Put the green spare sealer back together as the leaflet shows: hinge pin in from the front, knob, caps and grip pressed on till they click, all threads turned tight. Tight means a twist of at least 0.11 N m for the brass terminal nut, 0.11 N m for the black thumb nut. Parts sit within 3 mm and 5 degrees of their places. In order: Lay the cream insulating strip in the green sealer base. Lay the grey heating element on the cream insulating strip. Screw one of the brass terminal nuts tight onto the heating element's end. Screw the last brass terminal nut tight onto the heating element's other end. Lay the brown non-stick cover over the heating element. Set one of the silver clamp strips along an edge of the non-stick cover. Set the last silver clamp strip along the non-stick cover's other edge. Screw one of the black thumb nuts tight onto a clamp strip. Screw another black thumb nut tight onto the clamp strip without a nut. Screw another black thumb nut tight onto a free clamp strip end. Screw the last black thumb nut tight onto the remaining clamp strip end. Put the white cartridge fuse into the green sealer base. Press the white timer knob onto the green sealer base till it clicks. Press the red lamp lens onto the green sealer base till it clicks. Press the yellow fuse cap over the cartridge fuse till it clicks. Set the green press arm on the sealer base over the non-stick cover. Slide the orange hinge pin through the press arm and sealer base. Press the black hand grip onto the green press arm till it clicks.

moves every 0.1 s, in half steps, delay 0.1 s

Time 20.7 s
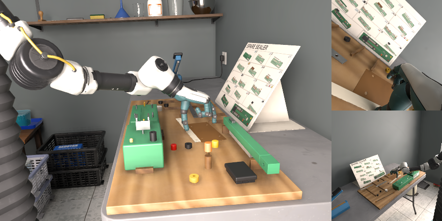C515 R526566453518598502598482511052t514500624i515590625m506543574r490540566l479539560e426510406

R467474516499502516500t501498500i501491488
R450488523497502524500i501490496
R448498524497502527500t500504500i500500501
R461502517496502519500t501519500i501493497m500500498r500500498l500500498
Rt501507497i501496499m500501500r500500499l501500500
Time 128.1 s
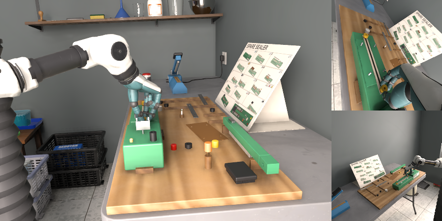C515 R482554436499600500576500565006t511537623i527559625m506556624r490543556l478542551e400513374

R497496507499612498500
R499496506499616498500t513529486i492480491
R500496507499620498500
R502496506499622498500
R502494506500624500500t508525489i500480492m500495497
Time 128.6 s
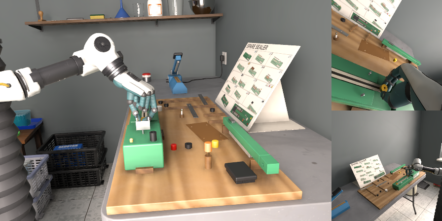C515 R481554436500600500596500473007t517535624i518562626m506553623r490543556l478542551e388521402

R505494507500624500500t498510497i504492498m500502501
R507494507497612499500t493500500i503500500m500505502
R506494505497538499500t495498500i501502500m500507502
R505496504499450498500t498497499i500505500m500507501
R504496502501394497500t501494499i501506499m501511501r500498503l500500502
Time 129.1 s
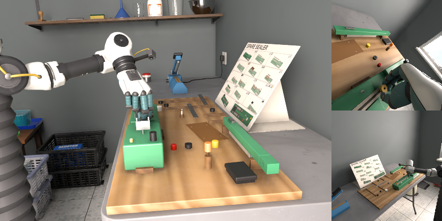C515 R481554437499600500556500417012t513533624i521564626m505556624r490543556l478542551e398517421

R501496502499378498500t502494500i501503499m501511501r500498506l501498505
R500496500499378498500t502495500i502500499m502510501r500498506l501497505
R497496499500378500500t501499501m501503501r500500503l501498505
R497496499502382499500m500499500r500500502l500500503
R497496499502384499500r500500502l500500502
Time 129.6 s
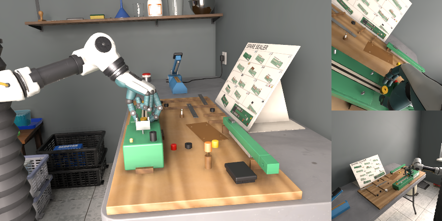C515 R482554437500600499600500507026t515526624i524567625m507569625r490540562l479539557e389521399

R497498499502390499500m500498500l500500502
R497496502501396502500r500500502
R498496501501400502500r500500502
R498496501501404502500r500500502
R500498500501406502500
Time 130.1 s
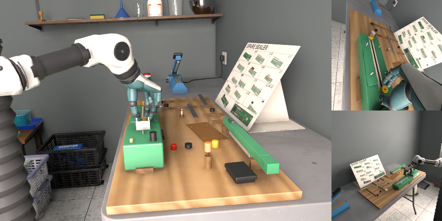C515 R482554436500600499554500584024t515527624i524567625m507566625r490540565l478540559e402512374

R500498500501408502500t500504500i500497500m500497500
R500496500501408502500t500505500i500496500m500495500
R498496501501408502500t500505500i500496500
R498496501501434502500t500505500i500496500m500495500
R498496501501468502500t500505500i500496500m499500500
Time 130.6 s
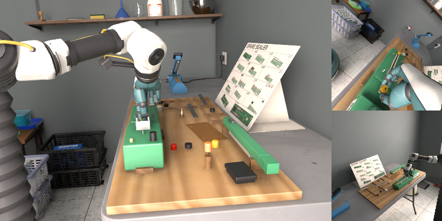C515 R482554436501600500479500598016t515531625i524563625m507562625r490540566l478540559e418505377

Rt500500499i500496500
Rt500505498i499499499m500498499
Rt502517494i498493497m500491497r500500498l501500499
Rt503525491i498489496m500488495r500500497l501500497
hold
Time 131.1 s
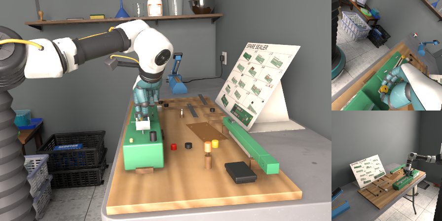C515 R482554436500600500472500596012t514533624i523561625m506560625r490540565l479540559e420504380

R498496501r500500497
Ri498489496r500500497l500500498
Rt504523491m499489495l500500498
Rt504524491i498488496r500500497l500500498
Rt504525490r500500497l500501498
Rl500501498
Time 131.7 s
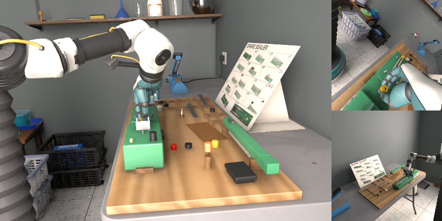C515 R482554436500600500472500596011t515534624i524561625m507559625r490540560l479540555e421504380

R498498501500504500500t504526489i497488495m499488494r500501498l500501498
R498498501500534500500i497487495l500501498
R497498499499570498500t504527489r499501499
R496498501499588498500t504528487i498486494m499488494r499501499
R496498501500590500500t505530486i498485494m499486494
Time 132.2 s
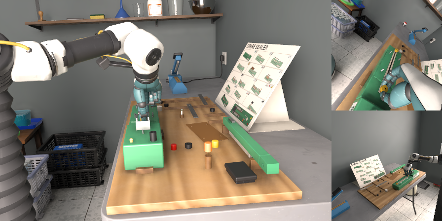C515 R482554436500600500503500600010t515534624i523561625m507559624r490541557l478541552e416505375

R497498502500590500500r500501499
R497498502502594499500r500501499
R497498502501598497500m498486493
R498498504499602498500
R498498504498606501500
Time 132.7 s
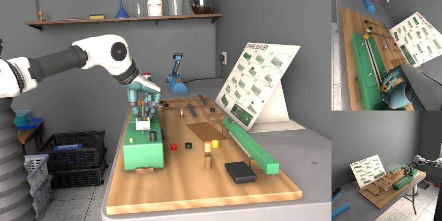C515 R482554436500600501575500566010t515535624i524560625m506559625r490542556l478541551e400513374

R499498503500610500500
R502498503497616499500
R502498503497620499500
R502496503497622499500t501529486m500489494r500501499
R502496503497624499500t500526489i497487495m500491495
